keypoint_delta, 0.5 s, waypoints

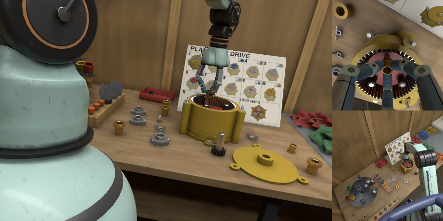R 178 202 786, -1 100 0, 98 1 -20, 15, tips 0 -16 146, 14 7 146, -13 7 146. Base. Camera 342, 4 35 94, 99 -12 0

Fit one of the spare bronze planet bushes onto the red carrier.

R500513500514499497486499503t500507497i492494495m509495495 B500500500
